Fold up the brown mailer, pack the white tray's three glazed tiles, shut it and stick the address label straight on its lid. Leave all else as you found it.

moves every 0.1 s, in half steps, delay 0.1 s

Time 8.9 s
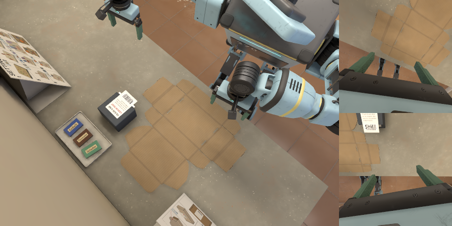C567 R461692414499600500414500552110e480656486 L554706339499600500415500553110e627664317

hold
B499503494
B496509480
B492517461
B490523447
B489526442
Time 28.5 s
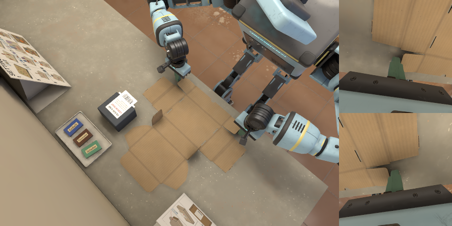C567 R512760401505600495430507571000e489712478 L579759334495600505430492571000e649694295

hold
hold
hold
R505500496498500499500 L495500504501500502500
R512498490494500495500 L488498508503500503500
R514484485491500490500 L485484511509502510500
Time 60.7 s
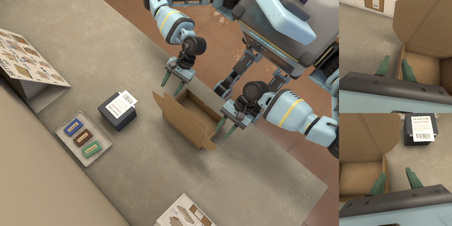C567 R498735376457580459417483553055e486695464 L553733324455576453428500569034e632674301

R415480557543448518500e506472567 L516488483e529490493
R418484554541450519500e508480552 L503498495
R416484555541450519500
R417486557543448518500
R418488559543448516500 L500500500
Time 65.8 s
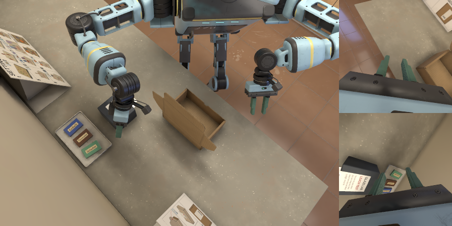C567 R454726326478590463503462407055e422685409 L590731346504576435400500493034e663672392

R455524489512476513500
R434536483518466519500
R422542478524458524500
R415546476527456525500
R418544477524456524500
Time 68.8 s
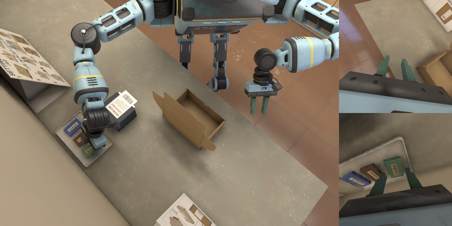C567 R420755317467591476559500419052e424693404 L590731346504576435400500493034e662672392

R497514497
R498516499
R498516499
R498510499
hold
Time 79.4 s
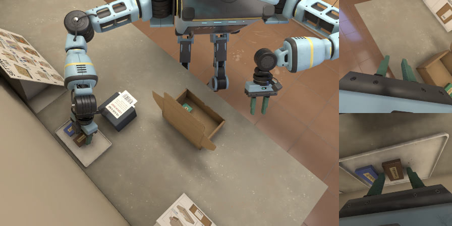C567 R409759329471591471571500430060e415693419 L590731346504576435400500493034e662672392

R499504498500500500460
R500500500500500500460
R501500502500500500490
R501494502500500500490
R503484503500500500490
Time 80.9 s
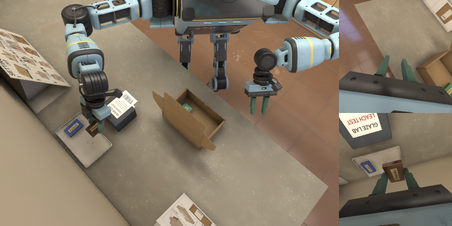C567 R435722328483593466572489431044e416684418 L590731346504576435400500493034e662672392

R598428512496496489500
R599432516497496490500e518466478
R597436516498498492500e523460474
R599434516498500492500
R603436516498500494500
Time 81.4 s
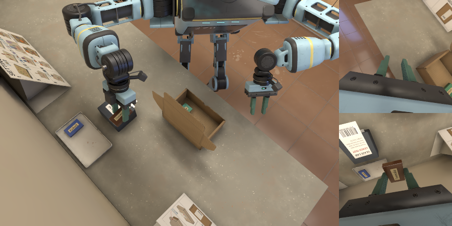C567 R461703332492593463572480434044e421676412 L590731346504576435400500493034e662672392

R601438517499498496500
R603438515
R603438515e557446460
R603444515501500502500e565442461
R605452514501500504500e572446461
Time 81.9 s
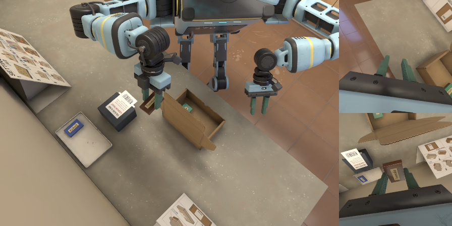C567 R489686336494592462572477434044e433664401 L590731345504576435400500493034e662672392

R605466514502500506500
R599482516502502508500
R589508519503502510500
R580530522503502510500e563484472
R568554523503500510500e553494475
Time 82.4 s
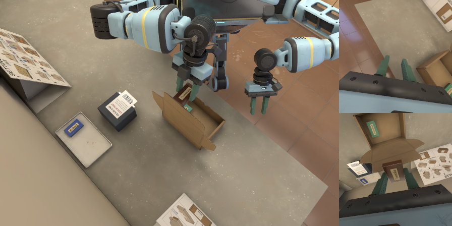C567 R516682340487593465572484433044e454653390 L590731346504576435400500493034e662672392

R560574526503500510500e546508473
R551592528505502509500e541520471
R540602529505502509500e537526470
R534606529502502508500e533532471
R528610529502500508500e531538472
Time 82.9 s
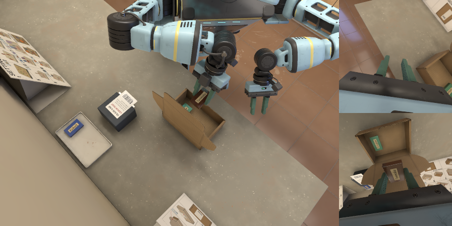C567 R530704347478592468573493432044e466656383 L590731345504576435400500493034e662672392

R521610529504500507500e529542472
R516604526504502507500e530542474
R513590523e527538479
R510576520501500504500
R506550513
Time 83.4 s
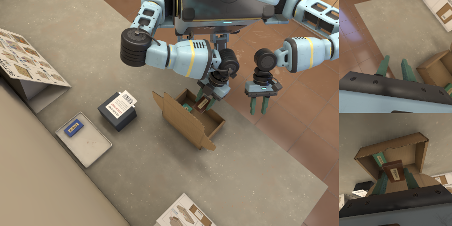C567 R535732354473592470572499431044e475666376 L590731346504576435400500493034e662672392

R502522506501500502500
hold
hold
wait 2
R499498498
hold
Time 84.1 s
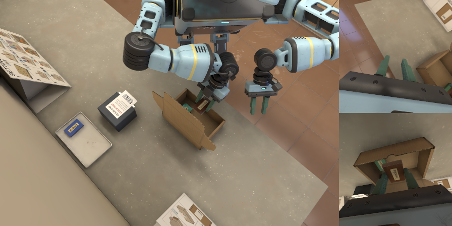C567 R536736355472591471572500431044e477670374 L590731346504576435400500493034e662672392

hold
hold
R486530488500500500508
R472560475
R468578472
R478576475e486540494
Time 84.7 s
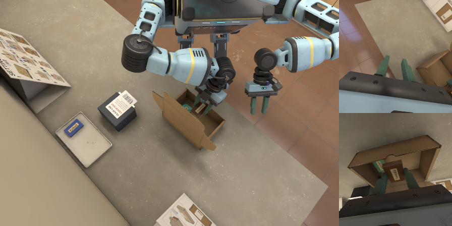C567 R533743353471591471572500431044e474674374 L590731346504576435400500493034e663672392

R486564483e496528495
R491548490499500498500
R494534495
R495524497
R499514498
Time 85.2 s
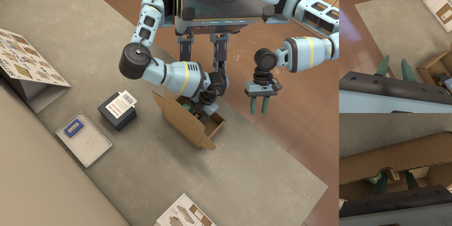C567 R529758348472591471572500431044e472682373 L590731346504576435400500493034e662672392

R499510498500500500510
R500504500500500500508
hold
R500504500
R500502500
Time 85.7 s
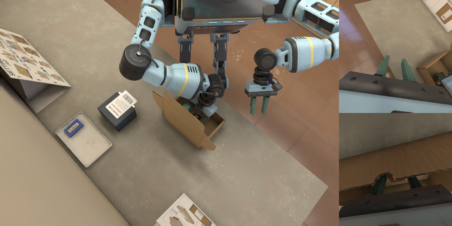C567 R528760348472591471572500431052e472683372 L590731346504576435400500493034e662672392

R501492502
R503480503
R506464506
R509454510
R513440515
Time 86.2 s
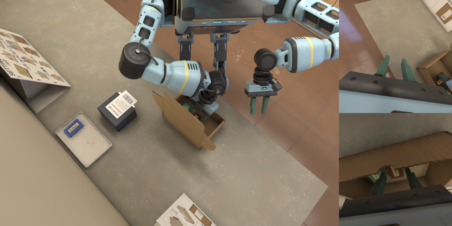C567 R529755349472591471572500431052e472681373 L590731346504576435400500493034e662672392

R518430519
R519434521e512460507
R513442521500500500540e507462508
R478436525499500496540e467460521
R442422530498500492540
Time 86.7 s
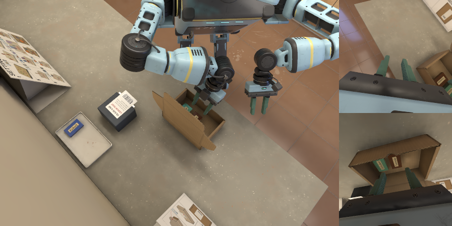C567 R533738354473592470572499431059e474672374 L590731346504576435400500493034e662672392

R422418532499498490532
R420424533499498490500
R417428530499500490500
R415432528499502490500e395492574
R410438526498502488500e398502584
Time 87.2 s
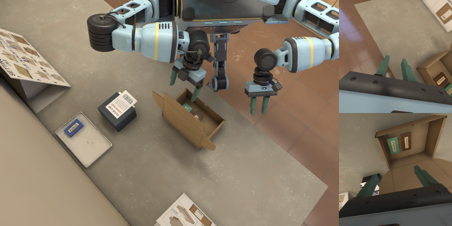C567 R512717363482593468572490431098e448664388 L590731346504576435400500493034e663672392

R405444525498502488500e400514591
R400452522500504487500
R398462516500504487500e419552590
R393474512502506487500e431564588
R390482509502510487500e437562595
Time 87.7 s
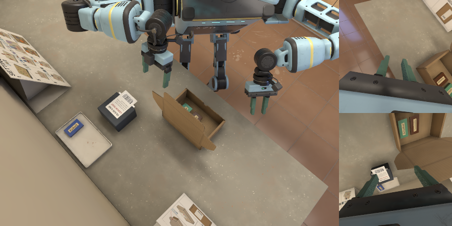C567 R485704369493594468568481430098e423670412 L590731346504576435400500493034e663672392

R389494500502512487500e453560586
R389508492504516486500
R392526483507520488500
R396536475507522489500
R402546467510528491500
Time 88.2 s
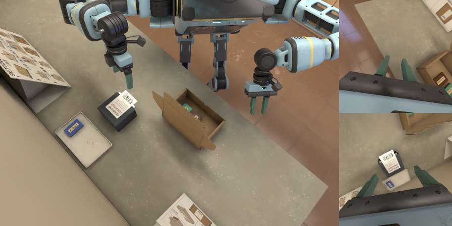C567 R455706368501596472555476420098e411686435 L590731346504576435400500493034e663672392

R408554459512532492500
R418562450513536496500
R422566444514542498500
R423566440515548502500
R423566440517552507500
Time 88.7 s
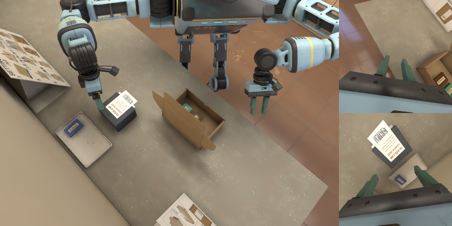C567 R431722356500599484524485404098e410689436 L590731346504576435400500493034e662672392

R422564442516554512500
R417560446515554514500e524492434 Le500502500
R417552454514552517500e524492436
R420540464510548518500e527496439
R431534473507538515500
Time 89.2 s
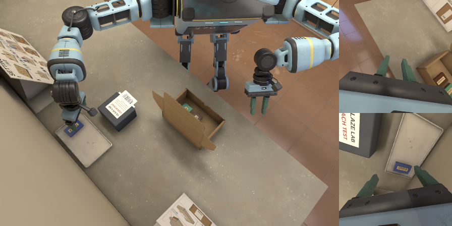C567 R408738343486599503476499403098e415688420 L590731346504576435400500493034e662672392

R444526480504528513500
R471512488502516508500
hold
hold
R501500498
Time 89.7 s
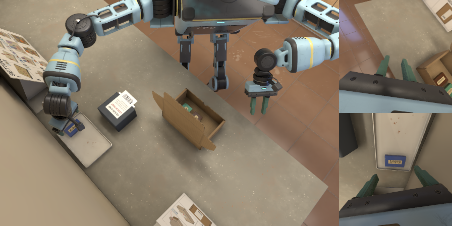C567 R399742340480598509460500409098e419689411 L590731346504576435400500493034e662672392

hold
R500506500
R500532500
R499558498
R498564499
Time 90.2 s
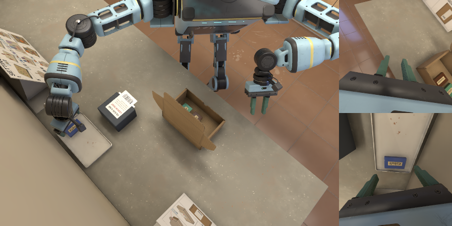C567 R399746340480597509460500408098e419690411 L590731346504576435400500493034e662672392

R496554501
R497542503
R496534501
R498526501
R500518500500500500460
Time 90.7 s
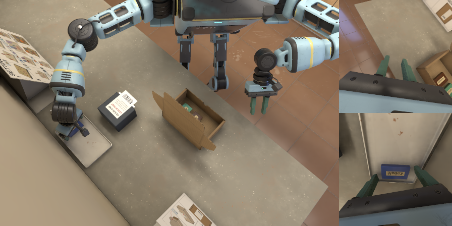C567 R397759340479597509460500408098e420695411 L590731346504576435400500493034e662672392

R500508500500500500460
R500502500500500500460
R498502501500500500490
R498500501500500500490 L504494501
R500490500500500500490 L532462501
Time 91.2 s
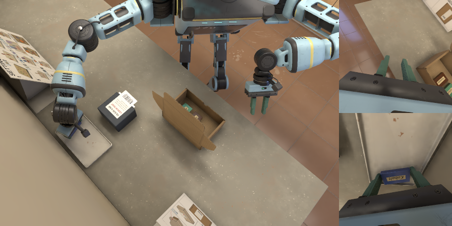C567 R398760340479597509460500408076e420695410 L590731346504576435400500493034e663672392

R502476499500500500490 L557428503
R506452498e499478502 L560428505
R506440498 L545446503
R504460499 L523474501
hold
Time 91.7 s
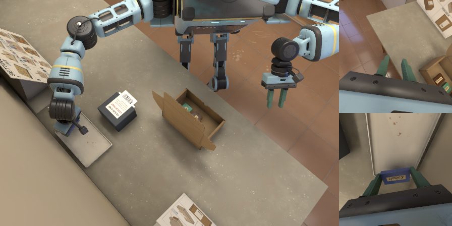C567 R398751340479597509460500408075e420692411 L602716346504576435400500493034e673668403

hold
hold
L500500500
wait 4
R502496499 L501496502
R502488499e501502502 L501486502e504504499
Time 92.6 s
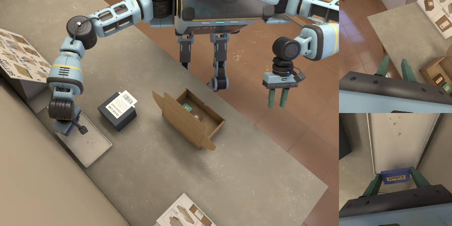C567 R398750340480597509460500408075e420691411 L603716346505576435400500493034e674667404

R500474500e501498502 L500474500e505504496
R498464501498500501500e501488504 L499464498498500501500e503498497
R500454500e502482501 L500454500e501490498
R500444500e504474499 L500444500e500480500
R500452500e506472498 L502452499e500478500
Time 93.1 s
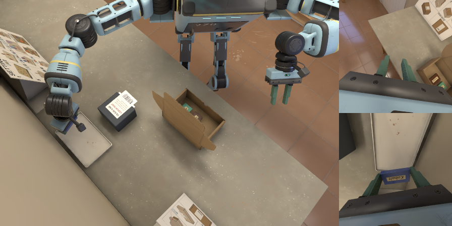C567 R399742340479598508460499408075e420689412 L603708347504576435400500493034e675667403

R500456500e506470498 L500458500e498474501
R499452498e506466498 L500454500e499468502
R499458498e506468498 L500458500e499470502
R500464500e506472500 L501466502e499474502
R500464500498500501500e505470503 L500462500498500499500e497470505
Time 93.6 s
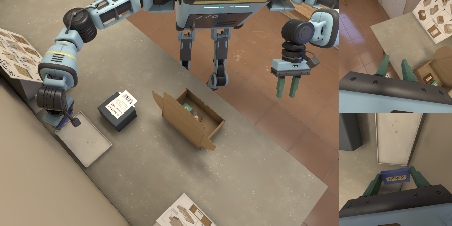C567 R399729340479598508460499408075e421681411 L603695347504576435400500493034e675659404

R500456500e507464502 L500456500e497464505
R502452499e508458500 L498452501e497460509
R502456499e510460497 L501458502e497462509
R500458500e510464499 L500460500e499466509
R500462500e512466498 L500464500e497468511
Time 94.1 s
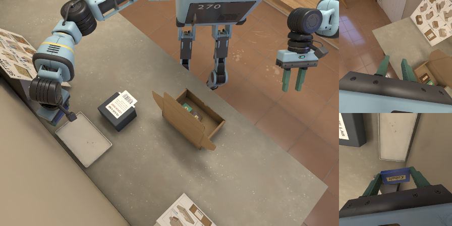C567 R399718340479598507460498408075e423671411 L603683347505575434400500493034e674649406

R500462500e514464498 L500462500e498466513
R500464500e516464497 L500462500e496466514
R500466500e520468496 L500466500e496470516
R500472500e525468494 L500474500e495472516
R501484502e533468492 L499486498502500501500e493476519
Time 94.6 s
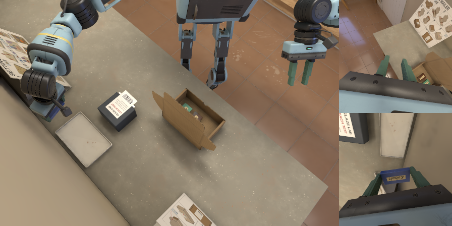C567 R399708340479598507460498408075e427662410 L603673347505575434400500493034e673640409

R501498502502500501500e527486492 L499500498e495492512
R500508500e514502491 L501508498e499506502
L500514500
hold
hold
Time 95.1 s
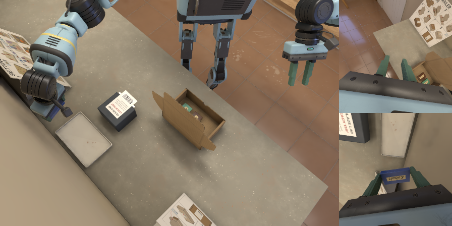C567 R399708340479597509460500408075e433659408 L603673346504576436400500493034e672639411

R501496502 L501496502500500500500
B500501499
B501504495
B502507490
R502496499500500500500 B503511484
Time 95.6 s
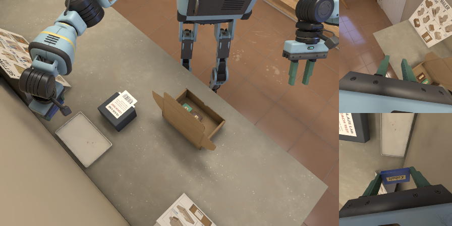C567 R398707341479597509459499409075e433659409 L602672346504576435400500494034e672639410

R502496499 B504515479
B505518474
B506521469
B506524465
B507527460
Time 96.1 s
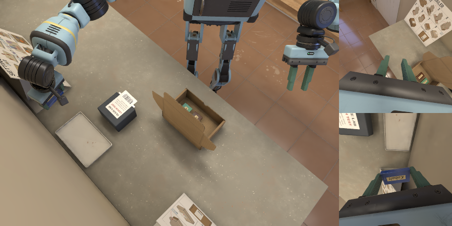C567 R396707352480597511452500412075e436658418 L600672340499576435400500502034e674639399

L502498501 B508530457
B509532454
B510534451
B511535448
B511536447
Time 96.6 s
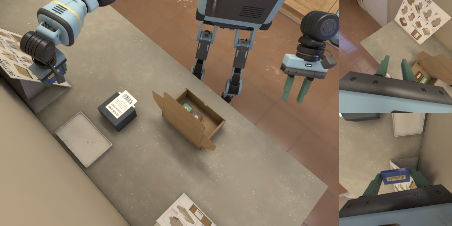C567 R394707376482597514438499422075e444658434 L593672330488576436402500519034e676638375

B511537446
B511538444
B511538444
B511539444
B511538445
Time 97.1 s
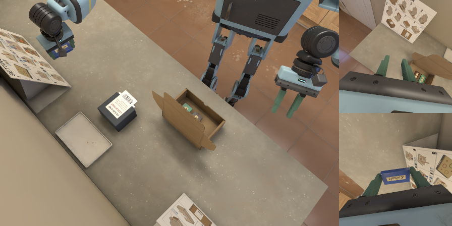C567 R397707405485597517423499436075e458658451 L583672319475576440408500538034e673638346

B511536447
B511535448
B510534450
B509532453
B508530457
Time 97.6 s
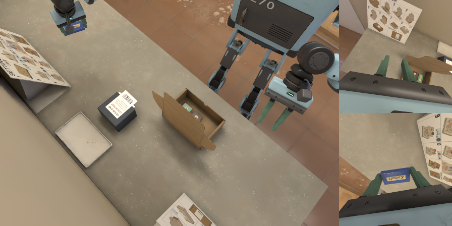C567 R406707432489597520412499453075e475658465 L571672311464576446417500556034e665638319

B508528461
B507525464
B506521468
B505518473
B504515478
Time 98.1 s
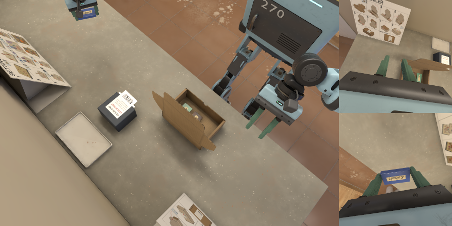C567 R416706449492597521406499466075e489658473 L561672306456576452426500567034e655638301

B503512484
B502508489
hold
hold
hold
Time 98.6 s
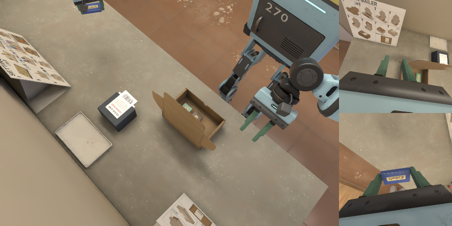C567 R420706456493597522404499471075e494658475 L557672305454576455430500571034e651638295

hold
hold
R505500496500502500500
R523504487493510498500
R546508473486522494500
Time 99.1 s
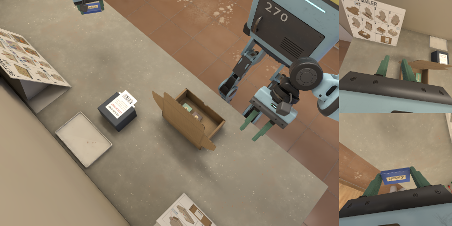C567 R420707455493597522404500471075e494659475 L557672305454576455430500571034e651638295

R569512458478534490500
R586514446474542485500
R600516436475550480500
R604518430477558478500
R607518425480562475500e517528536
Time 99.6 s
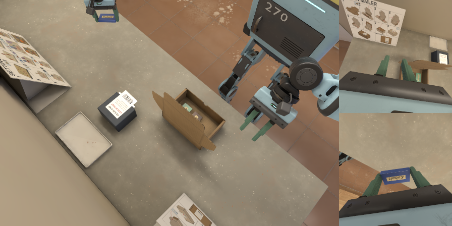C567 R439710443506600503400506503076e497666486 L557672305454576455430500571034e651638295

R607516425484564474500
R602514423487562472500
R601514419491564471500
R596514418498562473500
R594514417503560474500
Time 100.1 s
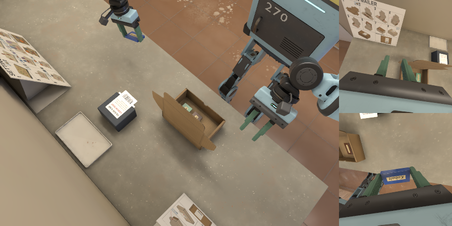C567 R466715423523595480422530555076e501674493 L557672305454576455430500571034e651638295

R593512413505560475500
R589512414509558476500
R588514412512556478500
R584514412513554481500
R582514412516552483500e507528439
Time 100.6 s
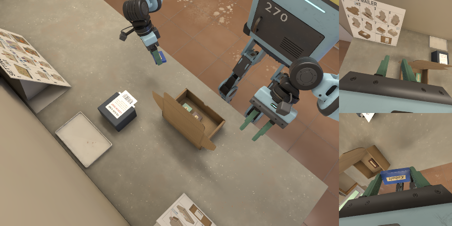C567 R490719399530591472470537588076e503683485 L557672305454576455430500571034e651638295

R582516412516550485500
R580518413519550488500
R580522413520548490500
R578520413519546492500
R577522416519546494500
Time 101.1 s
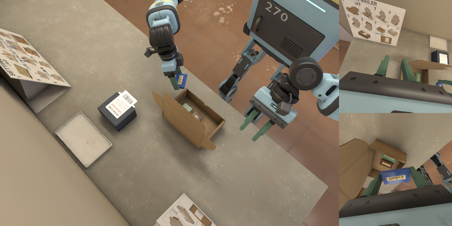C567 R512724375528592473517523596076e506692464 L557672305454576455430500571034e651638295

R577524416520546498500
R577526416520544498500
R572526420519540500500
R566526428515536502500
R553522442513530502500
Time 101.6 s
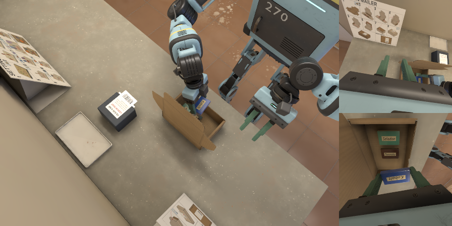C567 R533731353521596481555505584076e517697438 L557672305454576455430500571034e651638295

R540518459509522503500
R522508477504512501500e515496473
hold
R498500501
hold
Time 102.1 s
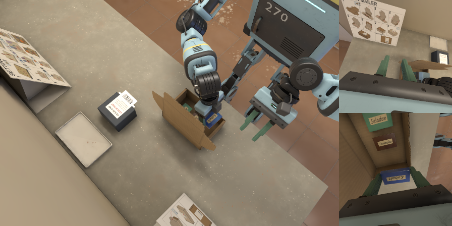C567 R542735343517597485568500573076e524696426 L557672305454576455430500571034e651638295

hold
hold
R489532497500502500500 L521530521517496486500
R479566494 L548560546535492472500
R484584488500502500500 L573578576553486461500
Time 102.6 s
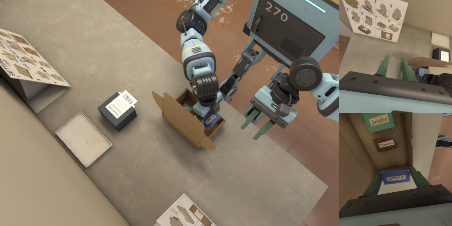C567 R540740343517597485569500573076e524697426 L561676308460583461428499570034e651639295

R493576483 L590576596564484451500
R500566487 L597560611569486445500
R501550491 L593536614567486446500e498526499
R501534496 L587510613565486447500e498522501
R504524499 L583488613568486448500e500528500
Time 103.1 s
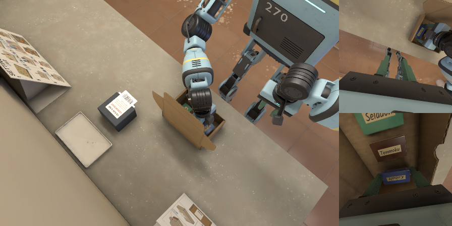C567 R539758340516597485569500573076e529701425 L584692335505599514418496557034e651646294

R503514497 L569466602564486451500e500528500
R502514501502500499510 L558450595564486451500e498528501
L543430587563484453500
R498498501 L530420577561484454500
R498488501 L513412563562482456500
